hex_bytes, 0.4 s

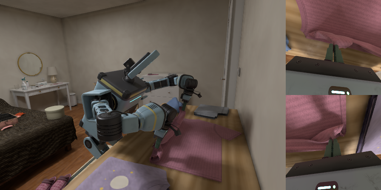R 59 474 773, -25 96 13, -42 1 -91, 3. L 296 404 1159, -23 97 11, -42 1 -91, 6. Base. Camera 1333, -1 24 97, 100 4 0

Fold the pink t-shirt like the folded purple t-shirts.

91E8238807F5605806FE8A8E8029387EF5D480BEF1800800800
